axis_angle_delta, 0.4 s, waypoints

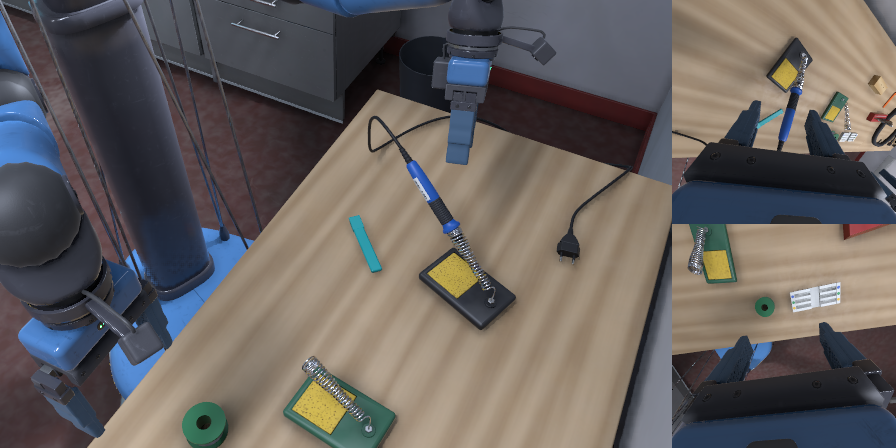R 553 -282 1069, 10 1 -100, 40 -92 3, 94. L 527 232 1047, 28 -29 -92, 50 -77 40, 63. Camera 902 -298 1622, -50 41 -76, 64 77 -1

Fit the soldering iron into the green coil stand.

right position: -0.8 -4.1 0.0; rotation: -0.03 -0.09 -1.00 4.8
left position: -1.0 -1.6 -1.7; rotation: -0.82 -0.50 0.28 16.9
